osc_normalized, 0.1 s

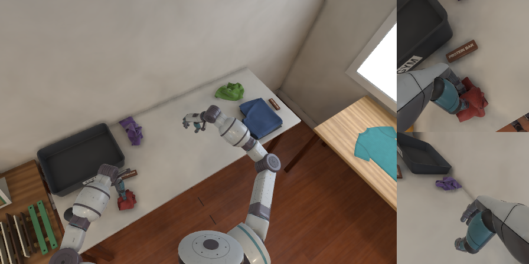R 870 -381 169, 0 0 -100, 91 43 0, 50, tips 21 23 153, 29 94 155, 6 93 154. L 729 184 45, -67 4 -74, -74 4 67, 6, tips 22 -40 154, 30 -67 154, 6 -66 155. Base. Camera 142 183 1546, 41 -36 -84, -55 -83 8

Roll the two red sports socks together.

[0.000, 0.000, 0.000, 0.000, 0.000, 0.000, 0.16, 0.000, 0.000, 0.000, 0.000, 0.000, 0.000, 0.000, 0.000, 0.000, 0.013, -0.002, 0.000, 0.000, 0.000, 0.000, 1.00, 0.000, 0.000, 0.000, 0.000, 0.000, 0.000, 0.000, 0.000, 0.000, 0.000, 0.000, 0.000]
